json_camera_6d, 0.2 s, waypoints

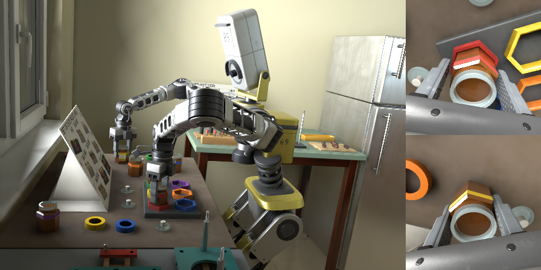R -359 84 1678, -10 97 23, 73 -9 68, 52. L -142 195 1216, -10 97 23, 34 -18 92, 65. Base. Camera 544, 10 -97 -23
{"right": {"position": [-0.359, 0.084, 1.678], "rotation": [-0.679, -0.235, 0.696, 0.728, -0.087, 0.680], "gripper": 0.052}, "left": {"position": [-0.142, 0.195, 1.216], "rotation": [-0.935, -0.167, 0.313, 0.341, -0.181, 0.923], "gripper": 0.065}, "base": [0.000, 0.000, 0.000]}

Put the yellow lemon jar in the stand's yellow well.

{"right": {"position": [-0.357, 0.069, 1.665], "rotation": [-0.679, -0.237, 0.695, 0.727, -0.085, 0.681], "gripper": 0.040}, "left": {"position": [-0.148, 0.132, 1.194], "rotation": [-0.963, -0.150, 0.225, 0.252, -0.196, 0.948], "gripper": 0.065}, "base": [0.001, -0.001, -0.001]}
